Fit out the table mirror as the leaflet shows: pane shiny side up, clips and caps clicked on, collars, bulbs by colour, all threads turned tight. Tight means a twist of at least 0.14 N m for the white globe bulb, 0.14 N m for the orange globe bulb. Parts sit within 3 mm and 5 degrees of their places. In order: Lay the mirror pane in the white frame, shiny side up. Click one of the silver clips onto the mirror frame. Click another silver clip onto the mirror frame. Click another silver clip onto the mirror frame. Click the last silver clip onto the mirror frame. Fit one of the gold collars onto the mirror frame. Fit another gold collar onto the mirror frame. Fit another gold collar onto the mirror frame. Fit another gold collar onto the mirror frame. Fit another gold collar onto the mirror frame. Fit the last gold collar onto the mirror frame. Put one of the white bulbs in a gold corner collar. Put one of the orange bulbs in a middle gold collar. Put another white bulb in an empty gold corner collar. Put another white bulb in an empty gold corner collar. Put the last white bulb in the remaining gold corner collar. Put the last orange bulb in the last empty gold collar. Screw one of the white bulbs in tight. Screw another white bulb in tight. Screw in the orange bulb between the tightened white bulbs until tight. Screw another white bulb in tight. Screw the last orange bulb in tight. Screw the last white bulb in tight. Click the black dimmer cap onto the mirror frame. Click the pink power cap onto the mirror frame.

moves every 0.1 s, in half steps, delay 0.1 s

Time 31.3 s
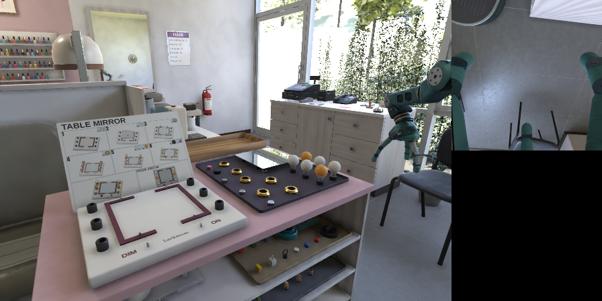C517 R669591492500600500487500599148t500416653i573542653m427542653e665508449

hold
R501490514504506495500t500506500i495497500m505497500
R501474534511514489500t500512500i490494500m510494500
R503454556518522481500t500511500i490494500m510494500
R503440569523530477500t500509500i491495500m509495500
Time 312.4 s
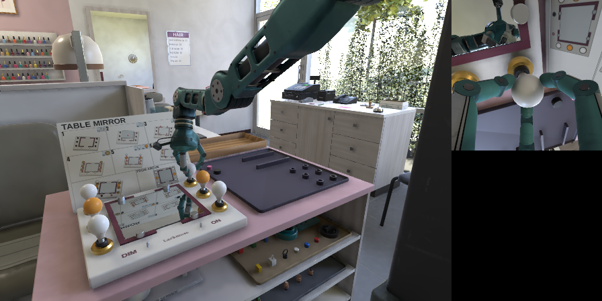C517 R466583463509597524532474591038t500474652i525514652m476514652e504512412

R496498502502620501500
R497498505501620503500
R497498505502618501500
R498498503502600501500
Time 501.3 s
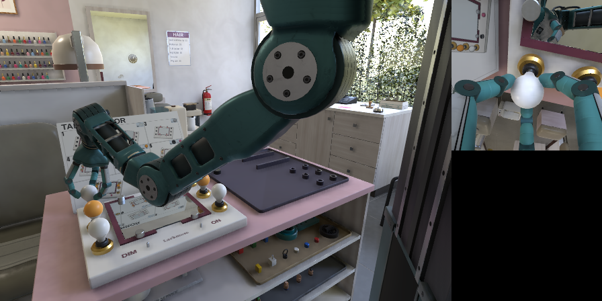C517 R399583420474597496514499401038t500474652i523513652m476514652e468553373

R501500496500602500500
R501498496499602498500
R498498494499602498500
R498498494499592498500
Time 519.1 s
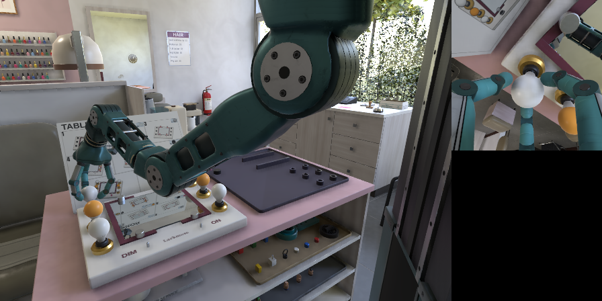C517 R399584420481597482570500428042t500471653i525515653m475515653e470551379

Ri500500499
Rt500505498i492496497m508495497
Rt500510496i487492494m515491494
Ri486492494
R500498500500504500500
R502498499500520500500
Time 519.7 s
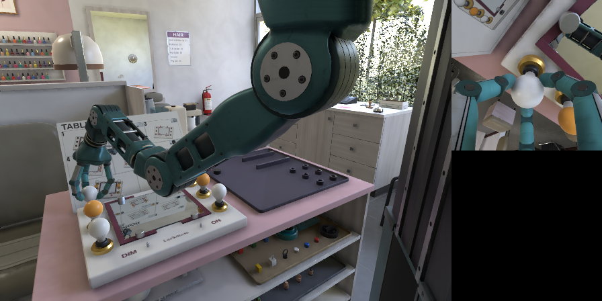C517 R399584420481597482570500428037t500474652i524514652m476514653e470551379

R502498499500542500500i487493495
R504500499500570500500
R503500497499590498500t500509496i486493494m514492494
R503500495500600500500t500511496i485492494m516491493
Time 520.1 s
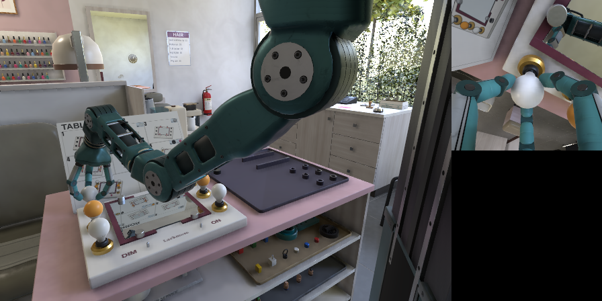C517 R399584420477597488547500412037t500474652i524514652m476514653e470553375

R501500496500602500500t500512495i483491493m518490492
R501498496500602500500t500513495i483491492m518490491
R501498496499602498500i483491492
R501498496499602498500i483491492
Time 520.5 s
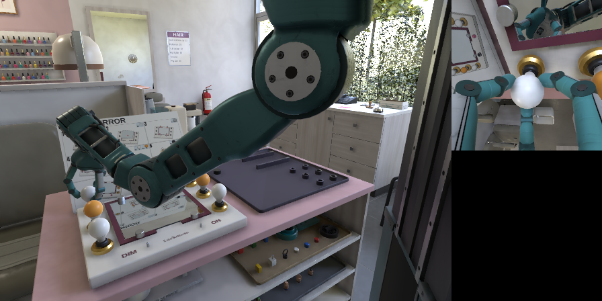C517 R399584420475597508469500405037t500475652i523513652m476514653e461549369

R498498494500600500500
R499498496500584500500
R499498496500560500500
R501498497500532500500
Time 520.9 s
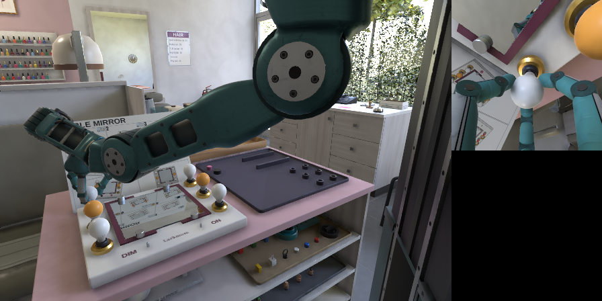C517 R399584420484597520422500438037t500475652i523513652m476514652e454536369

hold
R501498497498502501500
hold
hold
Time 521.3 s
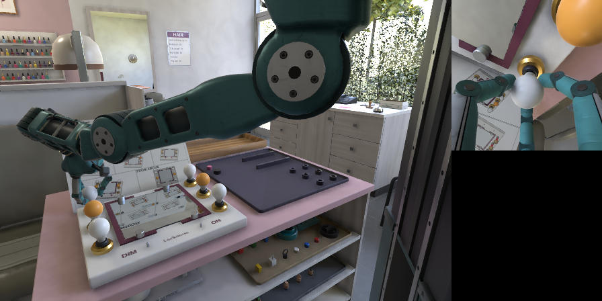C517 R399584420487597522413500450037t500475652i523513652m476514653e451528370

Rt500509496i487493494m514492494
R501498497500498500500t500503499i495498499m505497499
R501498497500494500500t500499500i501500500m499500500
R501498497500488500500t500499500
R500498500501472502500t500498500i501501500m499501500
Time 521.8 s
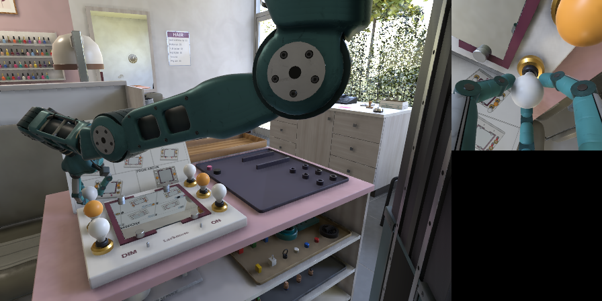C517 R399584420487597522414500449039t500473652i524514653m475514653e451529370

R500500500501456502500t500498500i502501500m499501500
R503500501500432500500t500495500i505503500m496502500
R501500504500412500500t500493499m496502499
R502502506500400500500t500494500
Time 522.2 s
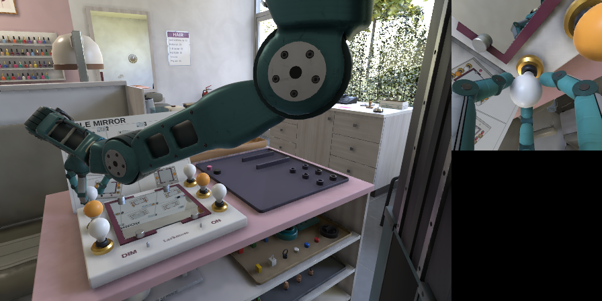C517 R399584420480597515439500421047t500469653i527516653m472516653e459545369

R501502504500398500500t500498500
R501500504500400500500
R501498504501400502500
R499500504501400502500
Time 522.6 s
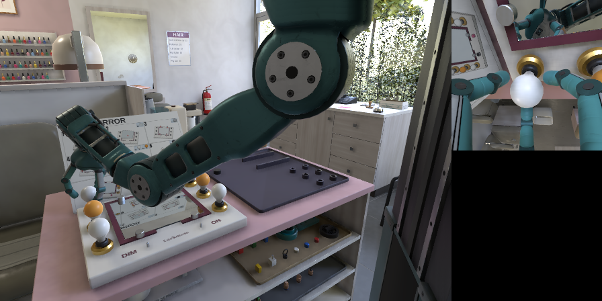C517 R399584420475597500496499400053t500465652i530517653m470517652e465552371

R499500503501402502500
R499500503500420500500
R499500503500442500500
R498500501498468501500
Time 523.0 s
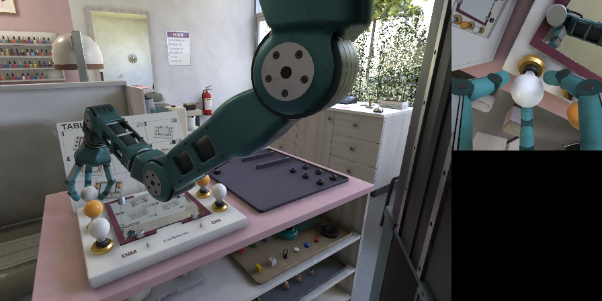C517 R399584420481597484563500422053t500465652i530517653m470517652e470551378

hold
hold
hold
Rt500505500i495497500m504498500
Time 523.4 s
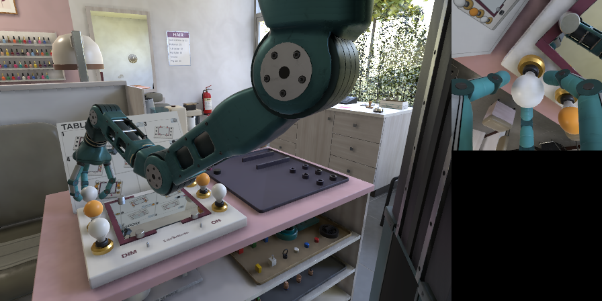C517 R399584420482597482570500428053t500465652i530517653m470517652e470551379

hold
Rt500505500m504498500
Rt500505500i495497500m504498500
Rt500505500i495497500m504498500
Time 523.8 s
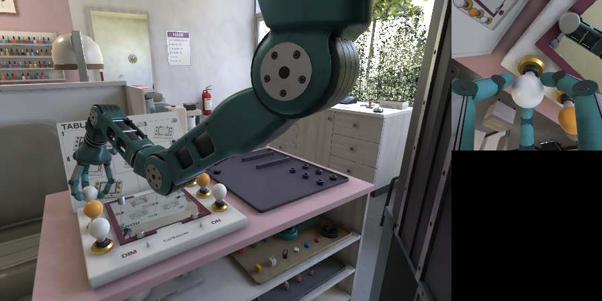C517 R399584420482597482569499428043t500471652i525515653m474515652e470551379

Rt500505500i499500499m504498500
Rt500502499i496497498m503498499
Rt500507497i489494495m510495496
Rt500509496i486492494m512493494
Rm512493495
R502498499500510500500
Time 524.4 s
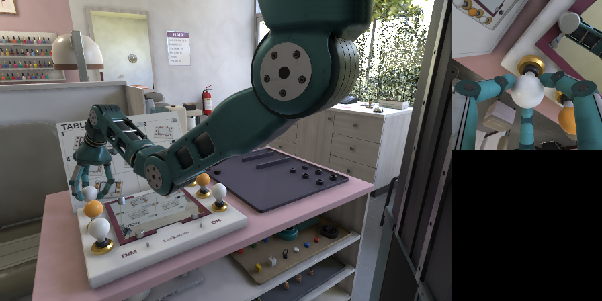C517 R399584420482597482569499428038t500474652i524514652m476514652e470551379

R502498499500530500500
R501500497500556500500
R503500497500580500500
R503500495502596499500i486492495
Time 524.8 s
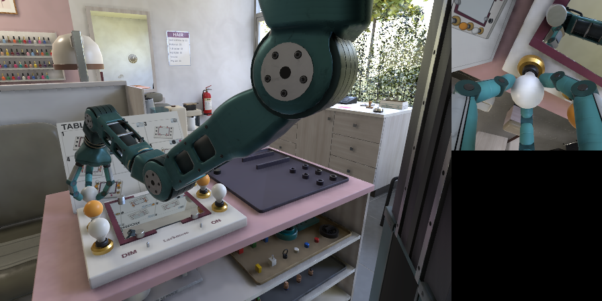C517 R399584420476597489540499408038t500474652i524514652m476514652e469553375

R503500495502602499500t500510496i485491494m514492494
R501500496500602500500t500512495i484491493m516491493
R501500496499604498500i483490492
R500498494499604498500m516491493
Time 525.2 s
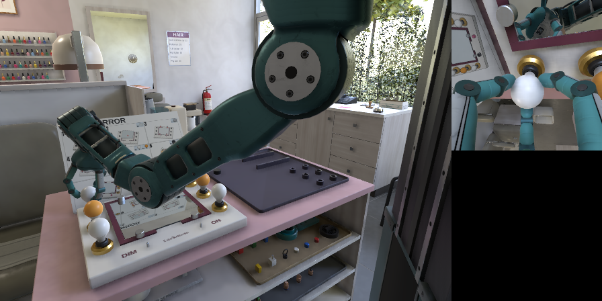C517 R399585420475596507469499405037t500474652i523513652m476514652e463550369

R498498494499602498500
R499498496500590500500
R499498496500572500500
R499498496499548498500
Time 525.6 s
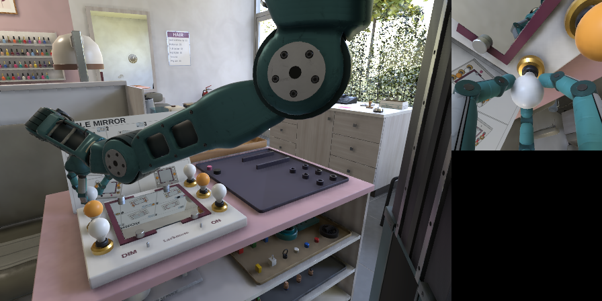C517 R399585420484596521419500441037t500474652i523513652m476514652e453535369

Rt500510496i486492494m514493494
R499498498500506500500t500509497i487493495m512494495
Rt500510496i486492494m514493494
Rt500508497i488493495m511494495
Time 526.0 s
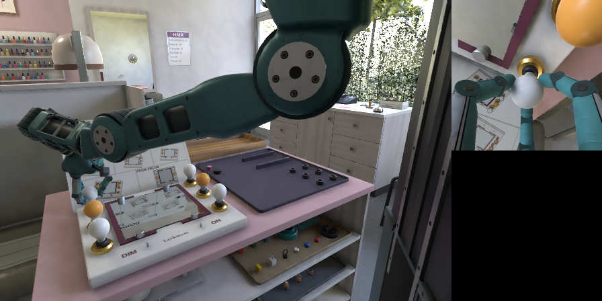C517 R399585420487597522413500450037t500474652i523513652m476514652e451529370

Rt500504499i494497498m506497498
R499498498500498500500t500501500i499500500m501500500
R499498498500496500500t500499500i501500500m499500500
R502498499500494500500t500499500i501501500m499501500
R500500500500482500500t500498499i502501499m498501499
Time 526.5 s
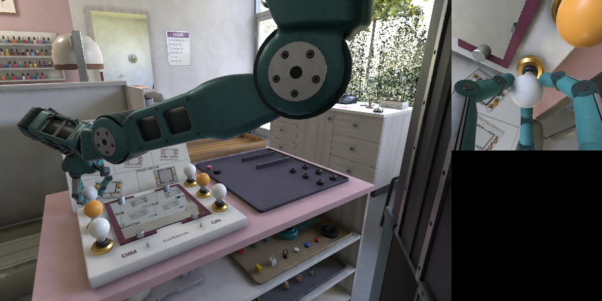C517 R399584420487597522414500449041t500472653i525514653m474515652e451529370

R500500500500466500500t500498500i502501500m498501500
R503500501500444500500t500494500i505503500m496502500
R503500503500422500500t500494500m497502500
R503502503500406500500t500496500m498501500
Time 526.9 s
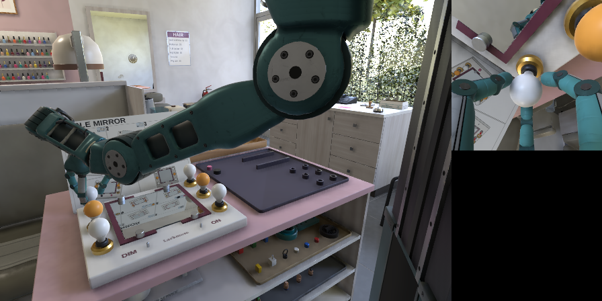C517 R399584420480597515439500421050t500467652i529517652m471517652e458543369

R501502504500400500500
R502500506500400500500
R501500504500400500500
R501500504501400502500
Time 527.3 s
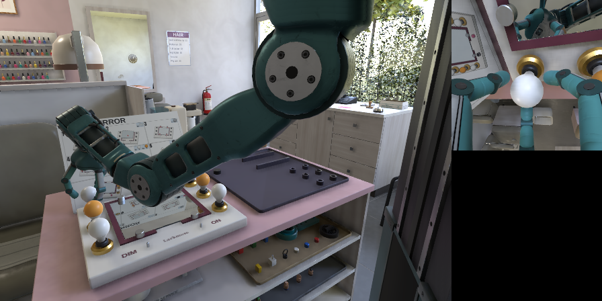C517 R399584420475597498506499400053t500465652i530517652m470517652e466553371

R499500503501400502500
R499500503501410502500
R497500503500428500500
R499500503500456500500
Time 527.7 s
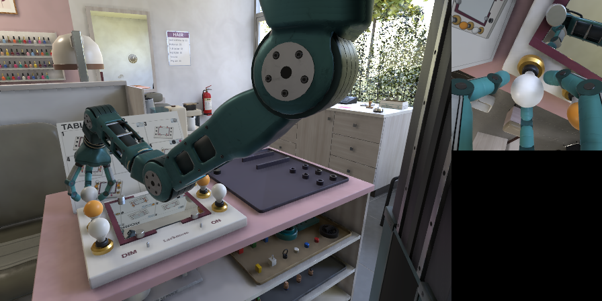C517 R399584420480597484563500422053t500465652i530517652m470517652e470552378

R500498500498480501500
R502500499
hold
hold
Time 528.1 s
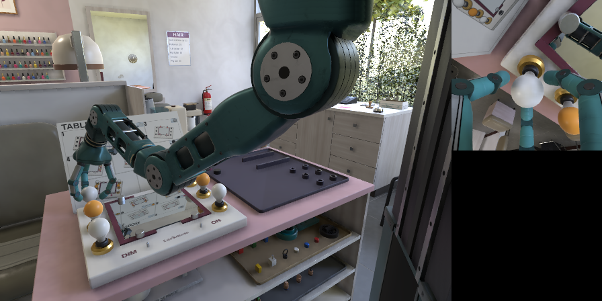C517 R399584420482597482570499428053t500465652i530517652m470517652e470551379

Rt500505500i496497500m504498500
hold
Rt500505500
Rt500505500i496497500m504498500
Rt500505500i496497500m504498500
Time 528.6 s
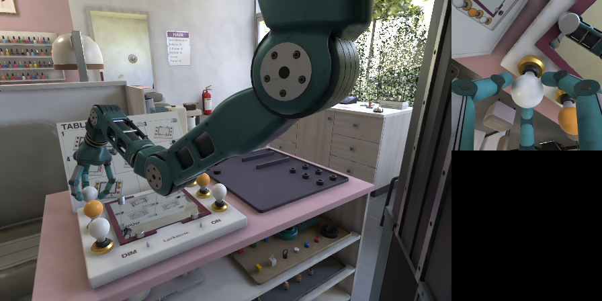C517 R399584420482597482569499428044t500471652i526515652m474515652e470551379

Rt500505500i496497500m504498500
Rt500502499i497498499m503498499
Rt500507497i490495496m509495496
Rt500512495i484491493m515491493
Rt500513495i483490492m517490493
R500500500500510500500m516491493
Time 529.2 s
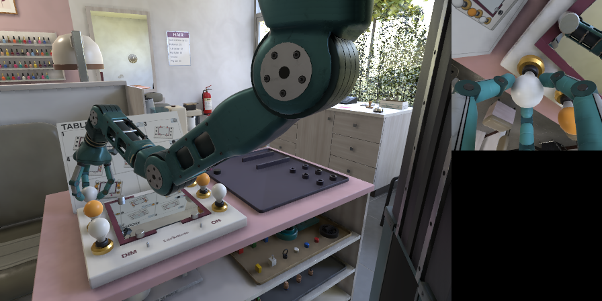C517 R399584420482597482569499428038t500474652i524514652m476514652e470551379

R500500500500530500500
R501500497502556499500
R503500497502580499500
R501500496500596500500
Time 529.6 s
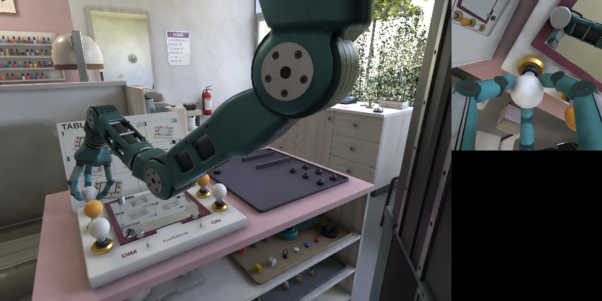C517 R399584420479597486553499415037t500474652i523513652m476514652e470553377

R501500496500602500500
R501498496500602500500
R501498496500604500500
R499498496499604498500
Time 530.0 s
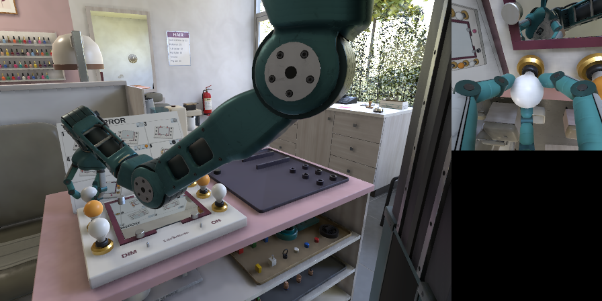C517 R399585420474596505479499402037t500474652i523513652m476514652e463550369

R499498496499604498500
R499496496500594500500i486492494
R499494498500574500500
R500494500500548500500
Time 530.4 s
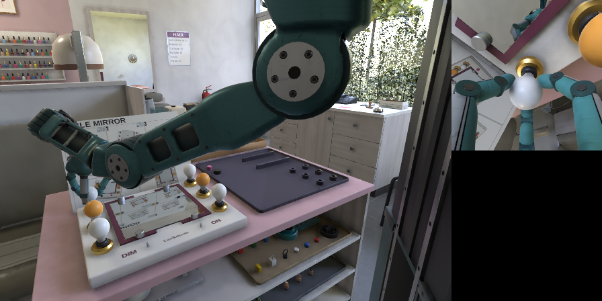C517 R399585420483597520422500437036t500474652i522512651m476514652e453534369

R502492499500524500500
hold
hold
Rt500510496i490494496m511493495
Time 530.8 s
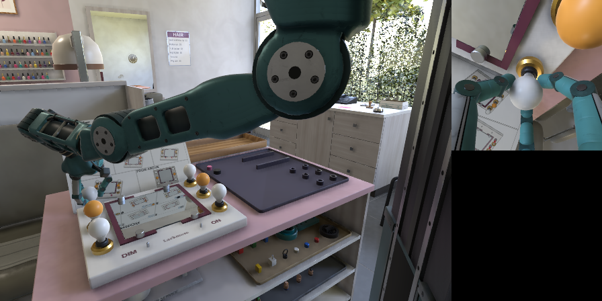C517 R399585420487597521414500449036t500474652i522513652m476514652e451529370

Rt500503499i496498499m504497499
R502492499501498502500t500499500i501500500m499500500
R502490499501492502500t500499500m499501500
R504486499501478502500t500498499i501501499m499501499
R505484496500462500500t500498499i501500499m498501499
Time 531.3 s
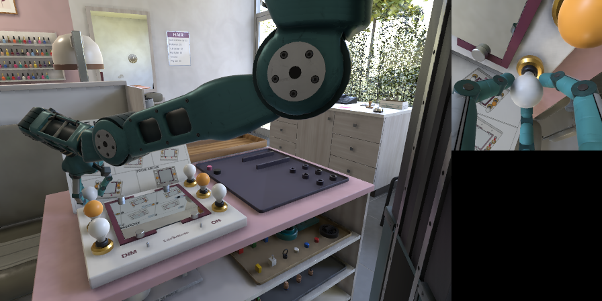C517 R399584420486597521415500447041t500472653i524514652m475515653e452531370

R509476497500440500500t500495500i504502500m495503500
R512464498500422500500t500490500i509505500m492505500
R517454501500414500500t500492500m494503500
R516450503502414499500i505503500m496502500
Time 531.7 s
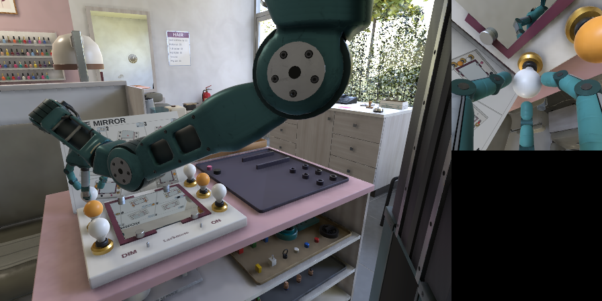C517 R401578419477597512449499414055t500464652i530517652m469518652e460547369

R513466506502430499500t500499500
R505484503500446500500
R506494487499462498500
R512488468501472496500
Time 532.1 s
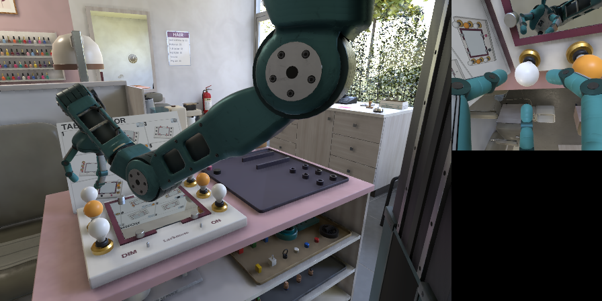C517 R403572419474597502492500400060t500461652i533519652m467519652e464550372

R519482449500474494500
R522480442499472492500
R519482449499476492500
R513488464500482494500
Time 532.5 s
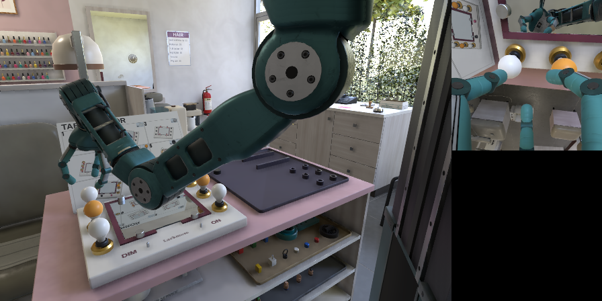C517 R407568409479598498512500401060t500461652i533519652m467519652e465554368

R507494483
R503498495
hold
hold
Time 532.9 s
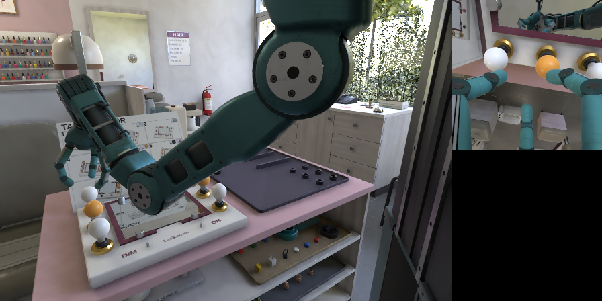C517 R408567406481598497517500402060t500461652i533519652m467519652e465554367

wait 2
B495500503
B486500507
B474500513
B464500516
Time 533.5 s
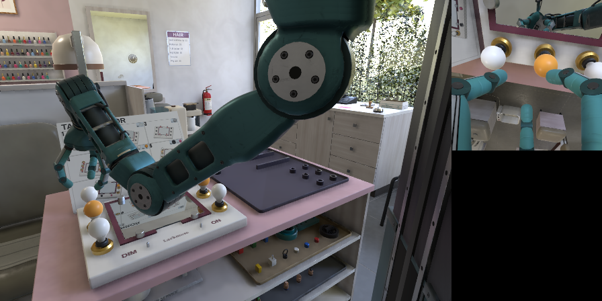C517 R409568403482598496519500402060t500461652i533519652m467519652e469554364

B455499521
R505496496 B447499526
R501498498500498500500 B440499529
B434499532
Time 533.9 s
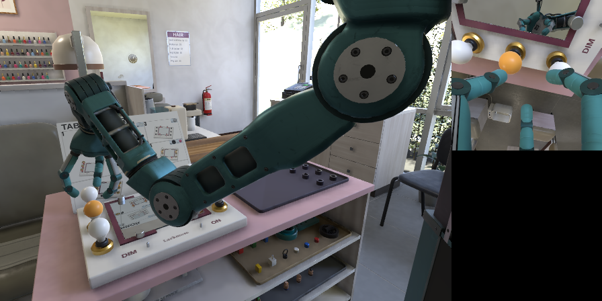C517 R421567390481598495525500403060t500461652i533519652m467519652e481554356

B430498537
R504498499 B429498539
B428498539
B429498538
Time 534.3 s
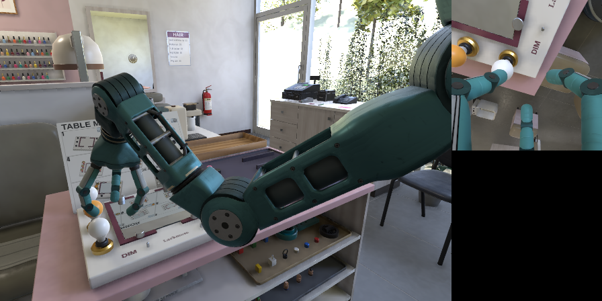C517 R443567369482598493535500406060t500461652i533519652m467519652e506554342

B432498537
B437498534
B444498530
B451499526
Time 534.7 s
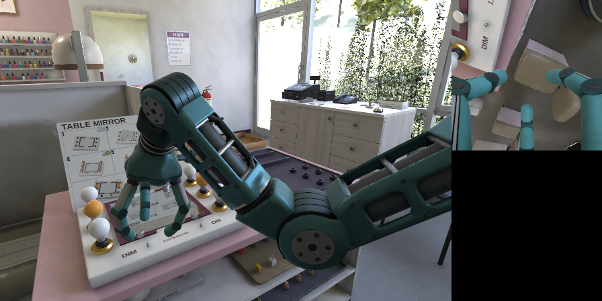C517 R469567349483598491546500411060t500461652i533519652m467519652e537554328

B460499520
B470499516
R496502502 B481499511
B491500504
